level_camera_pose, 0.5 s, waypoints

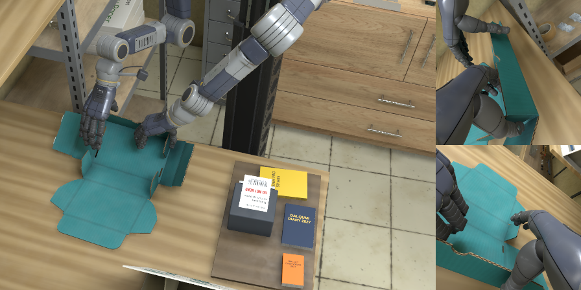R -241 1215 1145, 6 100 4, -38 6 -92, 96, tips 0 -27 114, 22 116 120, 8 116 125, -13 117 118, -31 111 98. L -97 1232 1120, 0 100 0, 97 0 -22, 64, tips 15 -7 124, 21 -86 125, 4 -86 125, -13 -86 122, -27 -89 109. Base. Camera 2174, 5 74 67, 100 -6 0
R440804536506600504462506408096t500500500i500500500m500500500r500500500l500500500 L476808530500600500597500478064t500500500i500500500m500500500r500500500l500500500 B500500500

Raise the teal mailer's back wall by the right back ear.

Rt500499499r500500499l500501499 L474824531500600500597500478064l499499500
